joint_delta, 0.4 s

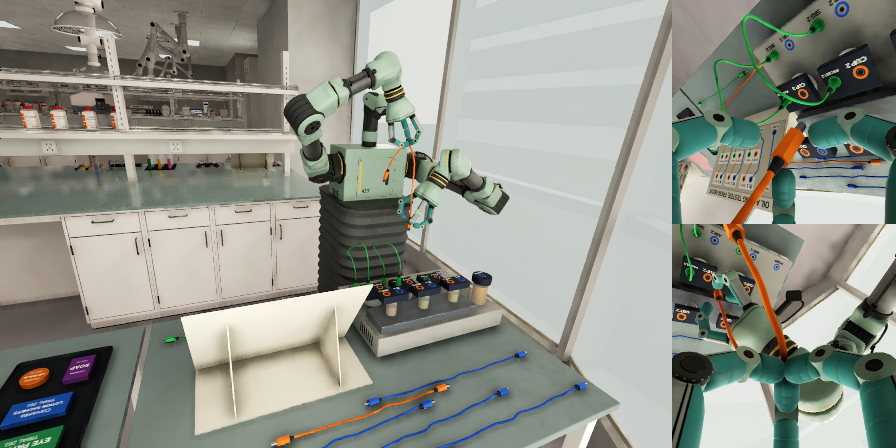R joints 124 28 -68 104 -86 109 151, 338 -16 559, 4 42 -91, 8 90 42, 0, tips 0 -8 133, 7 4 133, -5 5 133. L joints 75 22 -55 117 -122 110 142, 396 -28 314, -7 -52 -85, 6 85 -52, 38, tips 0 27 133, 23 -13 133, -24 -14 133. Torso joints 416. Base. Camera 1248 -634 658, -87 36 -33, 37 93 4

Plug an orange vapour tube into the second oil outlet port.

R500500500500500500500512t500517485i478487477m520487478 L500496498498498499502487t500494500i494503500m507504500 B500500500
